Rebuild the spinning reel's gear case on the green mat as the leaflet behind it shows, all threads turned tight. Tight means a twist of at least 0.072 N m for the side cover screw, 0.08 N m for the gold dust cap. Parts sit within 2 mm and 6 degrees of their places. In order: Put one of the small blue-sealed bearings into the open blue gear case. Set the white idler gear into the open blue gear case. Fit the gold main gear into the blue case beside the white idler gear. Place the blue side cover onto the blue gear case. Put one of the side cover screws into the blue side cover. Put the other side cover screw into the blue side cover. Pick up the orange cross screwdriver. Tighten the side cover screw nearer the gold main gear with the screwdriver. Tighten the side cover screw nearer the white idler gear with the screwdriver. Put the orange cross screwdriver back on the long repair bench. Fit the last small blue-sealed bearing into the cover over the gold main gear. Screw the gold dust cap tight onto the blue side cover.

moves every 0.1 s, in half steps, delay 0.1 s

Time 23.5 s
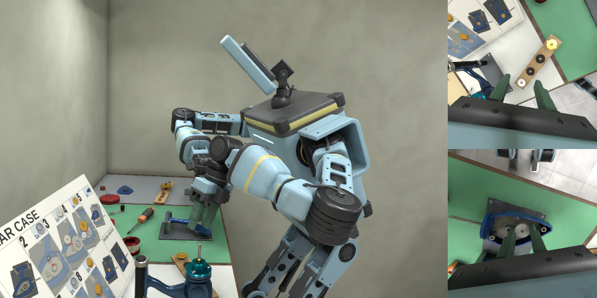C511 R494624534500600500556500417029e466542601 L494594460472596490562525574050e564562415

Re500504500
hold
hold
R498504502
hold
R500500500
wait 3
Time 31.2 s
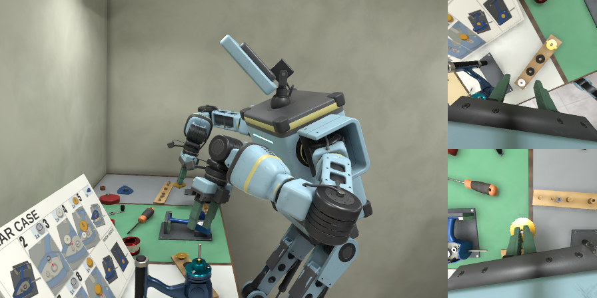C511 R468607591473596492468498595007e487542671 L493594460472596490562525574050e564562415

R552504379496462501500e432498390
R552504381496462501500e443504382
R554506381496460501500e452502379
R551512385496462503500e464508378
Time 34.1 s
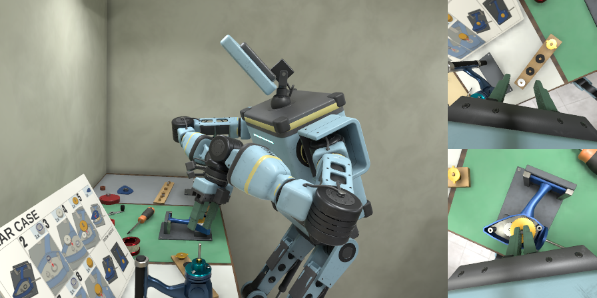C511 R491621539476595479435500576007e466553616 L494594460473596490562525574050e564562415

hold
R500498500
R498494498
R498472500
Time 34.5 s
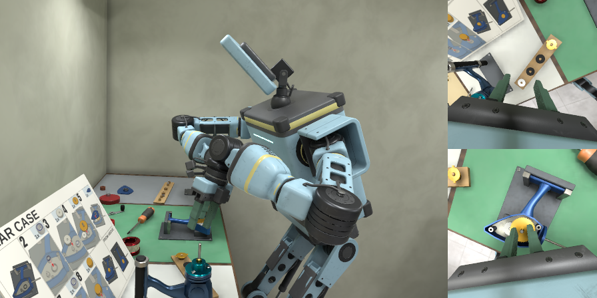C511 R491620539477595480435500576021e465551616 L494594460472596490562525574050e564562415

R493450507500504500504
R466448535498516498500
R438458564497530494505e508472590
R421474581497538492500e516478611
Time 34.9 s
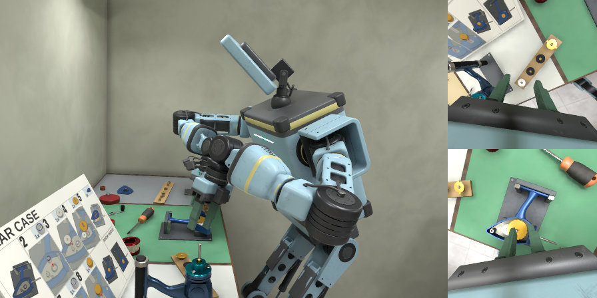C511 R486610544476595481441501581030e465546621 L494594460472596490562525574050e564562415

R414484588497540492500e526488611
R413490591497540494500e533496606
R411494591497542496503e537498595
R413496593498542498500e539500582
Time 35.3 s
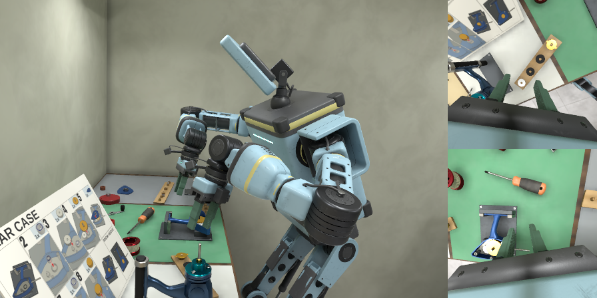C511 R467606564476596486469506595033e471543645 L493594460472596490562525574050e564562415

R411496593496542501500e542500576
R412498591496542501500e537502562
R412500591496542503500e533502549
R414504590498542500500e530504541
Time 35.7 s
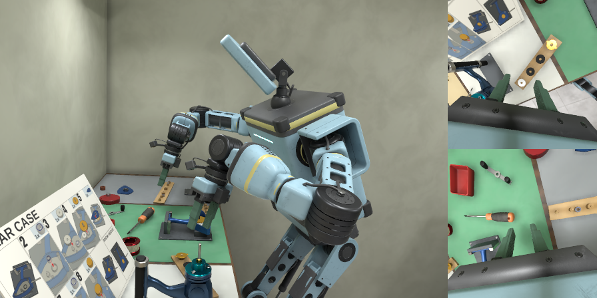C511 R450605581473596490497510600033e480543662 L493594460472596490562526574050e564562415

R412500591498542500500e523502528
R415508592497542496500e518504521
R419512592497542492500e510506512
R418514590498542488500e500504500
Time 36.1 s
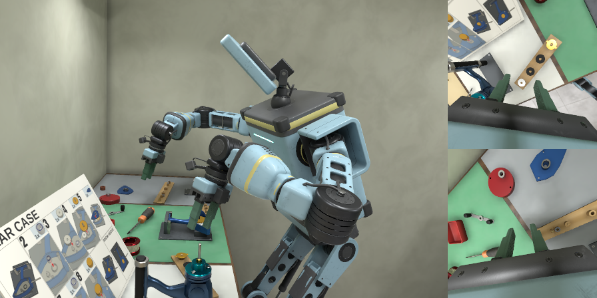C511 R428607604473596498533512594033e485544669 L494594460472596490562525574050e564562415

R422518587497542484500e487506486
R429522580497538480500e477508472
R438524572498534476500
R446524562498530478500
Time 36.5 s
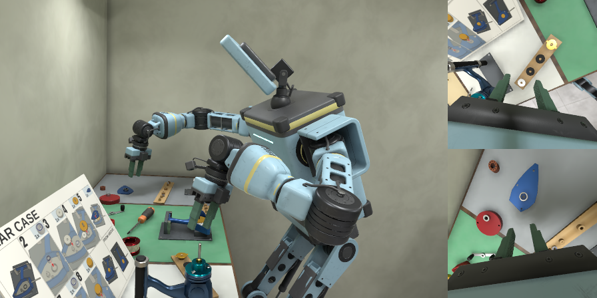C511 R413610621484599502558508581033e483546666 L494594460472596490562525574050e564562415

R455526553498526480500
R463524543497522484500
R478530526498512490500
R492534512501504496500
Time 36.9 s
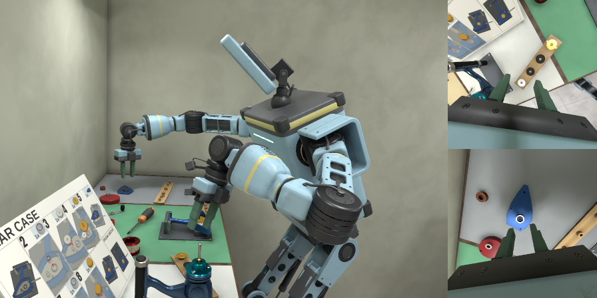C511 R402616633501600501575499566033e476549655 L493594460472596490562525574050e564562415

R496520503
R500506502
hold
hold
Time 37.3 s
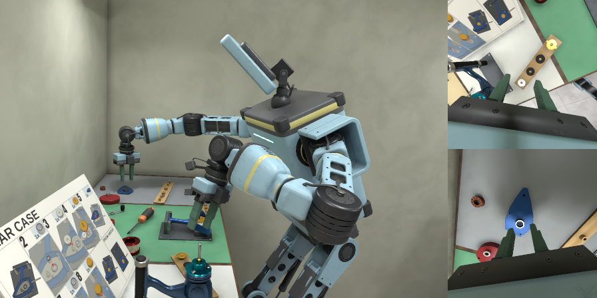C511 R402620634502600501575497566033e474552652 L493594460472596490562525574050e564562415

hold
R497520496
R497540492
R499548492
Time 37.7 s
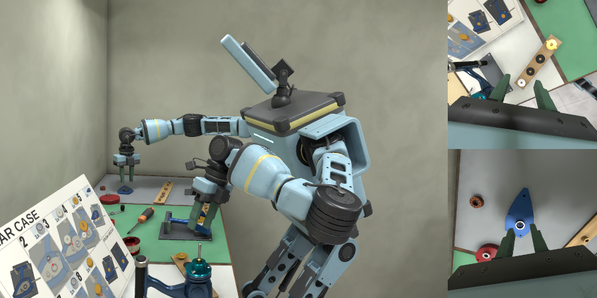C511 R401623634502600502575497566033e474552652 L494594460472596490562525574050e564562415

R499542494
R500530498
R500518500
R500508500
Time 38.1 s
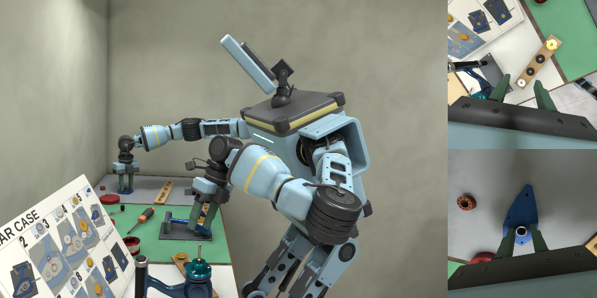C511 R401631633502600501575497566033e473557648 L493594460472596490562525574050e564562415

hold
R500500500500500500468
hold
hold
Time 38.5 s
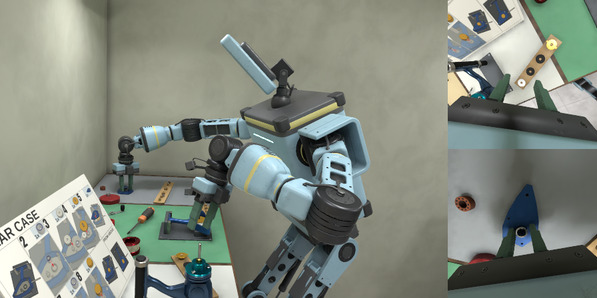C511 R401631633502600501575497566024e473557648 L493594460472596490562525574050e564562415

hold
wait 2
R501472496500498502500
R506444491501492504500
R518440476504476509500
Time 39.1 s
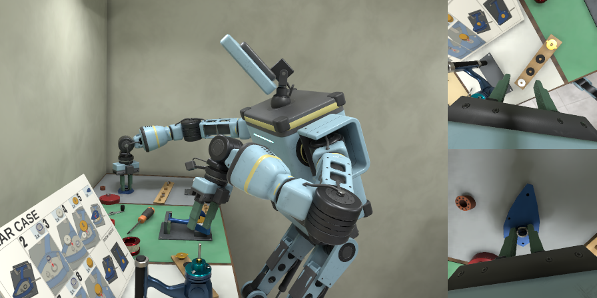C511 R401629632502600502575498566023e474556649 L493594460473596490562525574050e564562415

R532456462505460515500
R539462455505452519500
R545460445508444521500e529470548
R553458434510434523500
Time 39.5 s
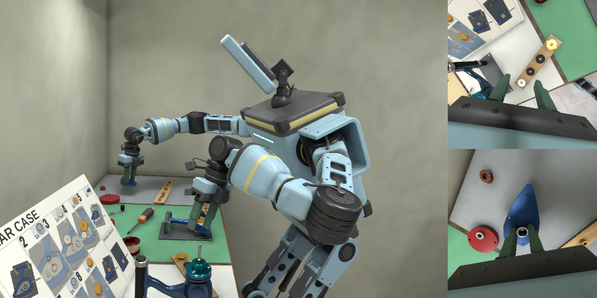C511 R407618625489599504555502584023e479550661 L493594460472596490562525574050e564562415

R560460426510428521500
R564466424509426519500
R564476424511426514500
R565482421512424512500
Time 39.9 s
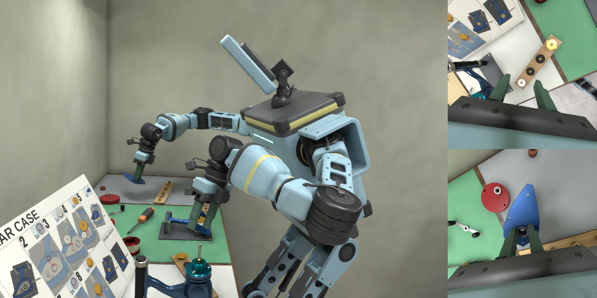C511 R420610610472596501504500600023e485545668 L494594460472596490562525574050e564562415

R567486421514424508500e495488495
R571490420515424505500e487486484
R571496420517426505500e479490473
R571500420517426503500e476492468
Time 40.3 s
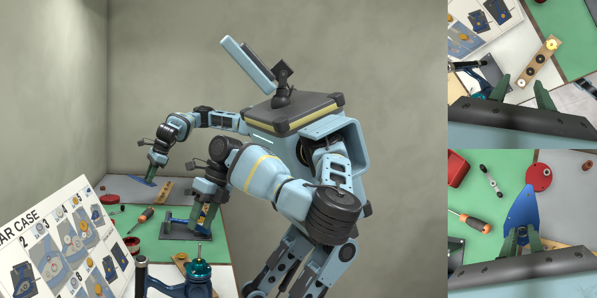C511 R436607593467594493448488585023e484543667 L494594460473596490562525574050e564562415

R573502420516424501500e473492460
R571500420516424501500e469490453
R575504422518424499500e465490441
R574502424518426497500e465488431
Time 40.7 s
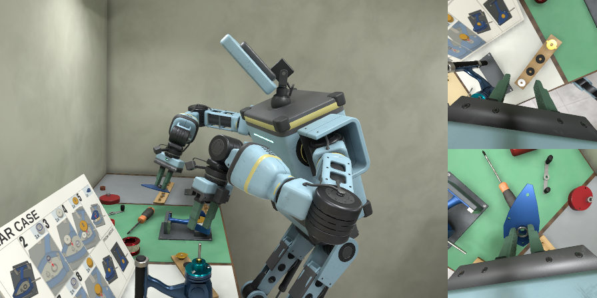C511 R452607575471595487411478540023e477541658 L494594460473596490562525574050e564562415

R574506424517424495500e466488425
R574508424517424493500
R574508426519426491500
R573508428519428491500
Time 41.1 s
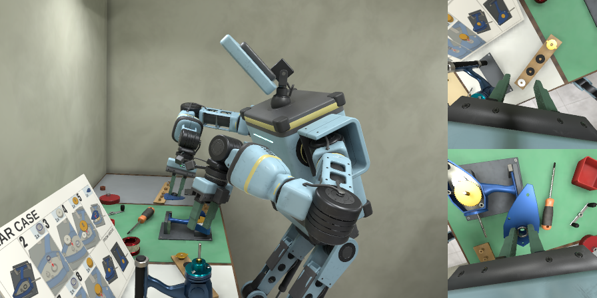C511 R468608559482597487404480481023e470539641 L493594460473596490562525574050e564562415

R566510437516432489500
R558508447514442489500e490496419
R545506457511456492500
R531504470509468494500
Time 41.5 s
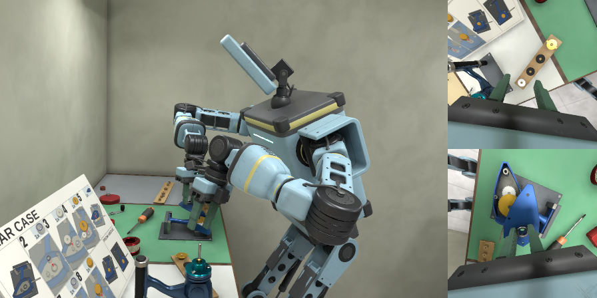C511 R483611545495600495425492435023e466538621 L493594460473596490562525574050e564562415

R516502485506482497500
hold
hold
hold
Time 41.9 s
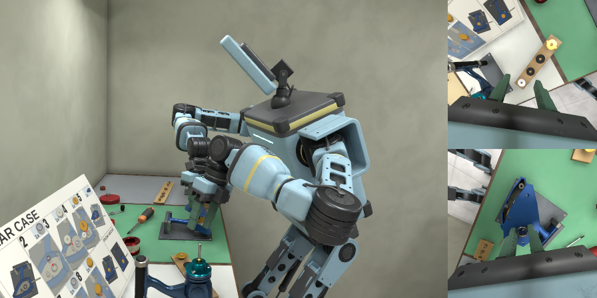C511 R487611541498600499436498424023e465539614 L493594460472596490562525574050e564562415

hold
R517512495500502500500
R531524490
R523524492500502500500
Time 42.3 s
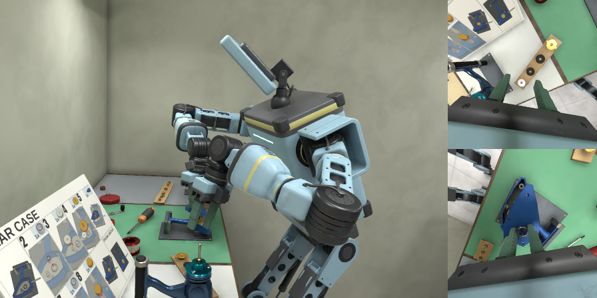C511 R488612541498600499435497424023e465539613 L493594460472596490562525574050e564562415

R509518496
R502514500
R500512500
R500512500
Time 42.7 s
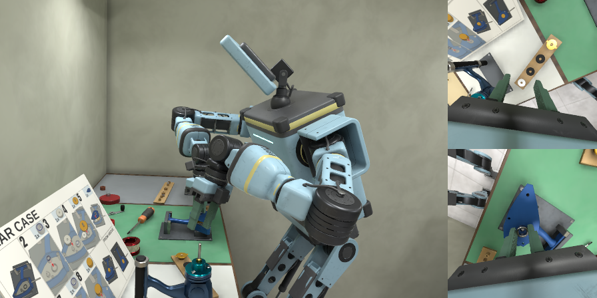C511 R491617540498600499434497425023e465542610 L493594460472596490562525574050e564562415

R500512502
R498510502
R498510502
hold
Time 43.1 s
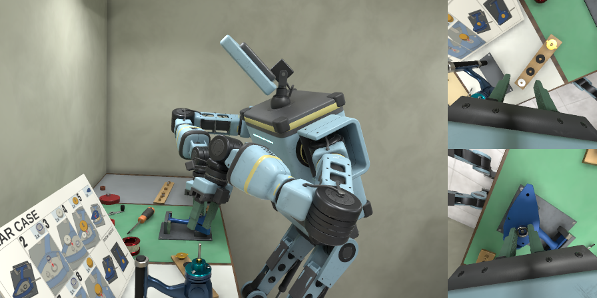C511 R491619540498600498434497425023e465544610 L494594460472596490562525574050e564562415

R500504502
hold
hold
R500500500
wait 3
R500500500500500500510
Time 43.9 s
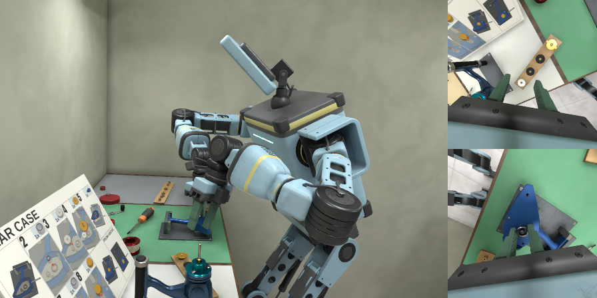C511 R491620539498600499434497425023e465544610 L494594460472596490562525574050e564562415

hold
hold
hold
R500490502
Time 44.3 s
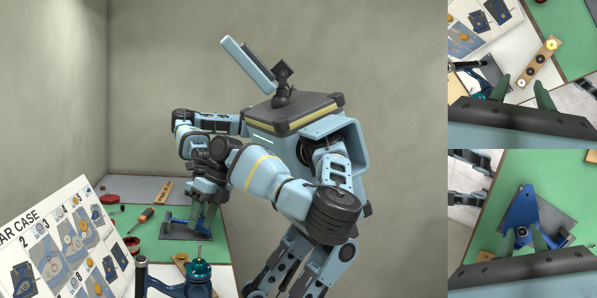C511 R491620539498600499434498425033e465544610 L493594460472596490562525574050e564562415

R499462504498502500500
R490446522494510503493
R471454564490530510500
R455470601484546515492
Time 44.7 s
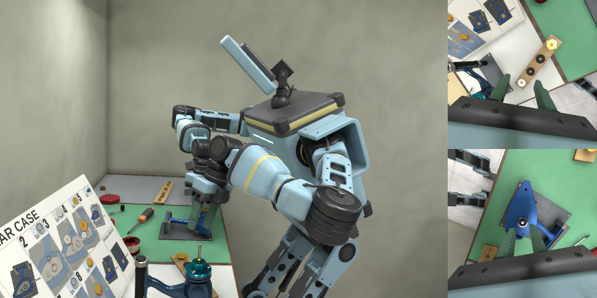C511 R490612543495600496430494429026e465540614 L494594460472596490562525574050e564562415

R448482619483554517500e528488647
R447490623485556517497e543496651
R447494623488556512500e558506646
R447496625491556508500e573512635
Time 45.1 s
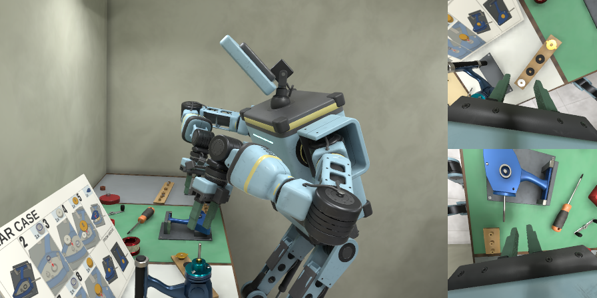C511 R478608569480597488409477465018e471538645 L493594460472596490562525574050e564562415

R449496627495556505500e581510624
R452500628496556503500e589516610
R452502628498556500500e592518597
R450500629498556500500
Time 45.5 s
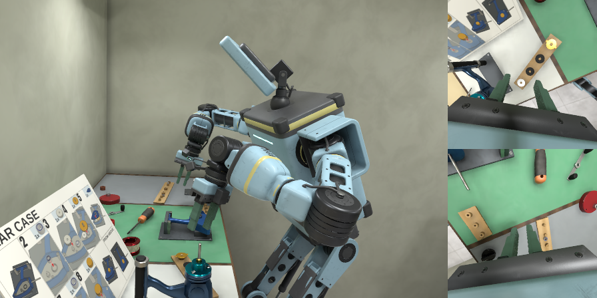C511 R467607597472596493404473507018e489541674 L493594460472596490562525574050e563562415

R454506628497556496500
R456508628497556492500
R456512628496556489500
R457518625495554485500
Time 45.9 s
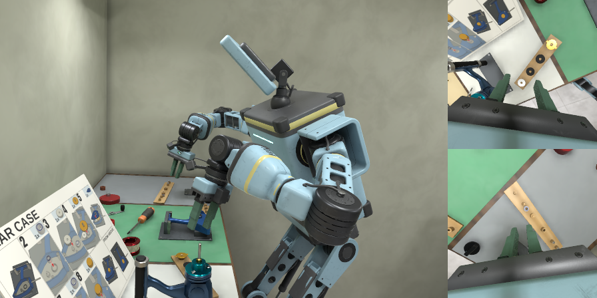C511 R457609625476597502415478548018e509545688 L494594460472596490562525574050e564562415

R460524621492554479500
R463528614490552477500
R469528599492544479500
R476530573493534483500
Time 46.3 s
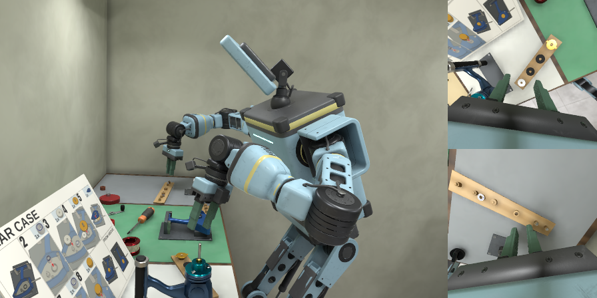C511 R449613648491600502435492576018e516546692 L494594460472596490562525574050e564562415

R487536539496518491500
R494534513500506498500
R498518502
R500504500
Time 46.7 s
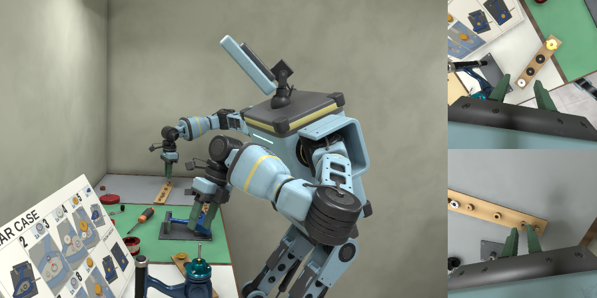C511 R446621659500600500449500586018e514547691 L493594460472596490562525574050e564562415

hold
hold
hold
R498516500
R496532501
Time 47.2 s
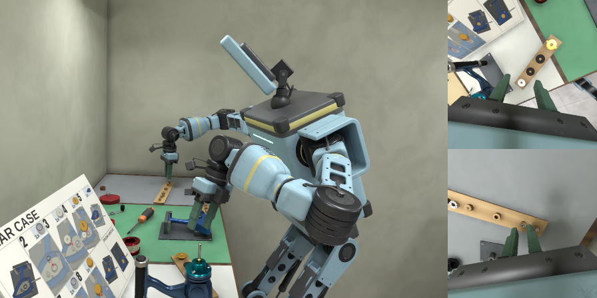C511 R446621659499600500448500586018e514547691 L493594460472596490562525574050e564562415

R496530501
R496520499
R500510500
hold
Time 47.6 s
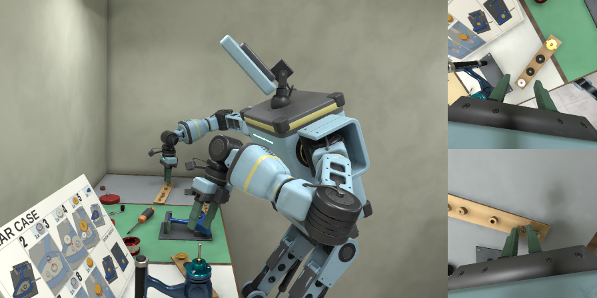C511 R445627659499600500448500586018e512548690 L493594460472596490562525574050e564562415

hold
R500500500500500500482
hold
hold
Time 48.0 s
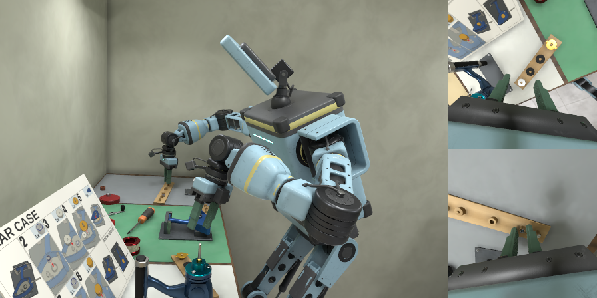C511 R445627659499600500448500586018e512548690 L494594460472596490562525574050e564562415

hold
hold
hold
R500500500500500500517
hold
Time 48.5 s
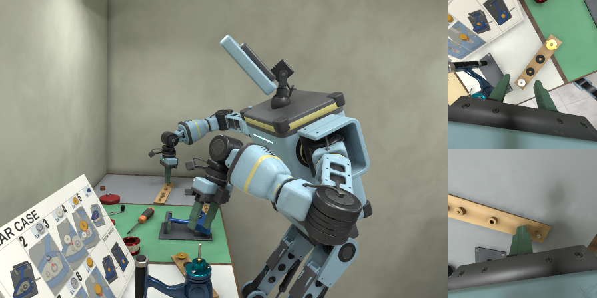C511 R445627659499600500448500586000e512548690 L493594460472596490562525574050e564562415

hold
hold
hold
R500504500
R502506502
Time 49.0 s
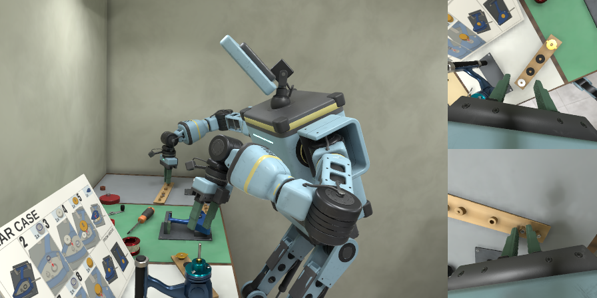C511 R445627659499600500448500586017e512548690 L493594460472596490562525574050e564562415

R502506502
R502504502
hold
R500502500500500500483
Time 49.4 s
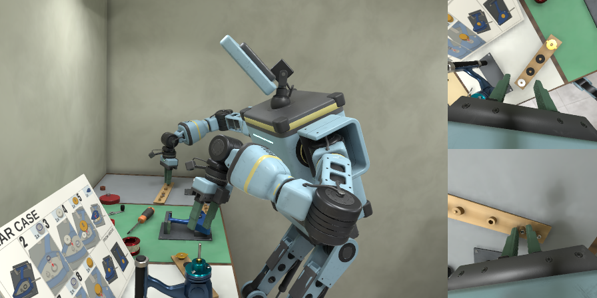C511 R445628659499600500448500586017e512548690 L493594460472596490562525574050e564562415

hold
R500500500
hold
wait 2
R500500500500500500510
